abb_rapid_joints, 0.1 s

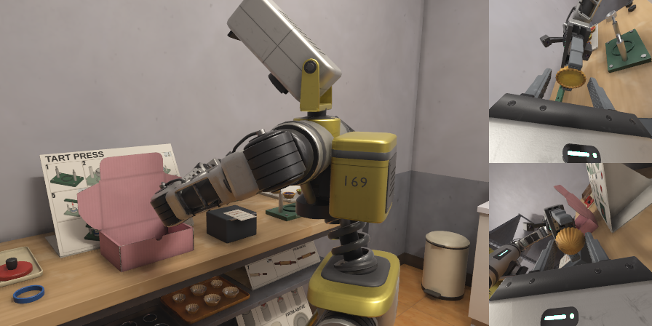R joints 38 81 -62 84 2 74 -76, 415 -322 152, 27 96 0, 74 -21 -64, 55. L joints 63 -7 -79 68 -71 24 -102, 418 -308 153, 0 -98 -22, -62 17 -76, 70. Torso joints 388. Base. Camera -198 823 434, 45 -88 -18, -89 -45 0
T_ROB_R: MoveAbsJ [37.7,80.7,-62.3,83.8,2.3,73.8,-76.1], vmax, fine, tool0;
T_ROB_R: g_MoveTo 54.6;
T_ROB_L: MoveAbsJ [63.5,-7.4,-78.7,68.1,-71.1,23.7,-101.9], vmax, fine, tool0;
T_ROB_L: g_MoveTo 70.0;
Set_torso [388.2];
Set_base [0.0,0.0,0.0];

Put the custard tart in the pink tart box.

T_ROB_R: g_MoveTo 52.8;
T_ROB_L: g_MoveTo 67.0;
